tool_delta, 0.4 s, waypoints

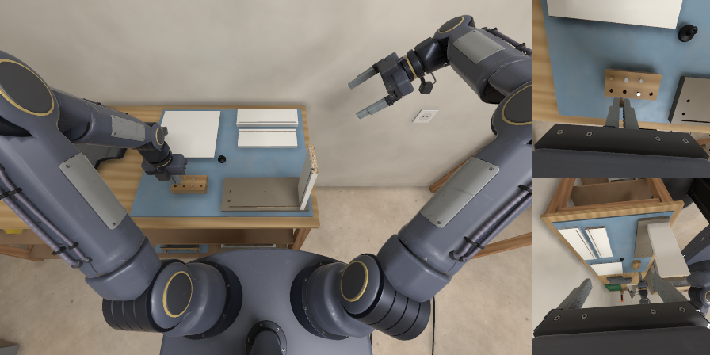R 252 433 503, -71 70 0, 1 0 -100, 108. L -297 652 366, 0 100 1, 100 0 0, 6. Base. Head 0 60. Camera 746, 0 87 50, 100 0 0

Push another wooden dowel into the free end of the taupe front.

R501499500500500500500 L468617504500500500494 B500500500
